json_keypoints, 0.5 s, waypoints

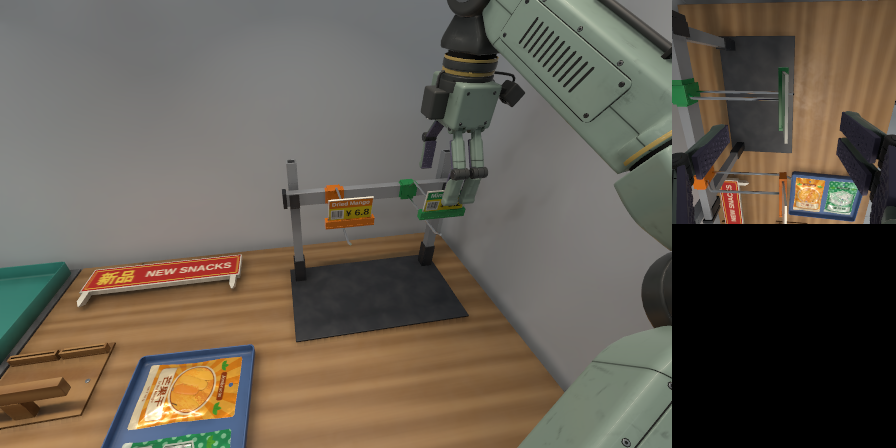R 706 -82 1141, 7 2 -100, -94 -32 -7, 101. Base. Head 9 33. Camera 244 13 1349, 83 12 -55, 15 -99 0
{"arm": {"points": [697.9, -85.0, 1261.2, 763.4, -62.7, 1145.9, 648.9, -101.4, 1137.1]}, "base": [0.0, 0.0, 0.000], "head": [0.150, 0.581]}

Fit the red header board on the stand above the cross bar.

{"arm": {"points": [697.1, -85.4, 1261.1, 763.7, -62.7, 1146.3, 648.6, -101.6, 1136.6]}, "base": [-7.2, 22.4, 0.000], "head": [0.152, 0.580]}
